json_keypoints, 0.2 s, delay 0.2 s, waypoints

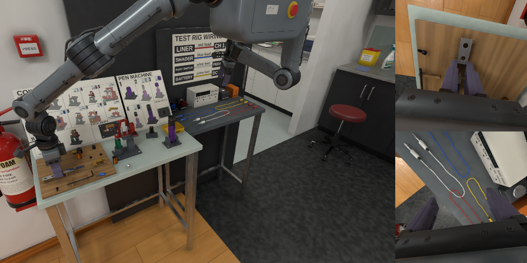R 391 -218 1098, 19 8 -98, 91 -40 14, 94. L 239 694 913, 0 0 -100, 100 1 0, 17. Base. Camera -601 650 1523, 70 -50 -51, -56 -83 5
{"right": {"points": [368.2, -227.1, 1215.7, 338.9, -195.1, 1090.1, 442.2, -240.7, 1106.2]}, "left": {"points": [238.8, 694.3, 1032.8, 257.0, 694.5, 912.7, 220.0, 694.2, 912.8]}, "base": [0.0, 0.0, 0.000]}

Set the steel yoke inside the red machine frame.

{"right": {"points": [368.3, -227.0, 1216.0, 339.1, -195.0, 1090.4, 442.3, -240.6, 1106.5]}, "left": {"points": [232.3, 685.8, 1057.3, 242.0, 684.7, 937.3, 222.1, 687.1, 937.4]}}
